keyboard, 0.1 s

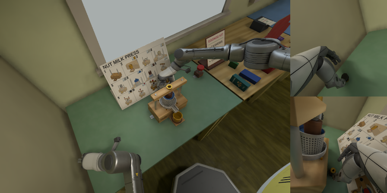R 70 733 552, -6 96 -27, -98 -10 -16, 28, tips 14 20 134, 16 81 135, 6 47 80, -11 43 71. L -298 722 134, -24 96 14, 97 24 2, 59, tips 12 -13 134, 26 -88 136, 7 -89 136, -11 -43 71. Base. Camera 789, -6 83 56, 100 7 0

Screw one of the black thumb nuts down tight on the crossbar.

R> d1 f4 s2 x2 L> x1
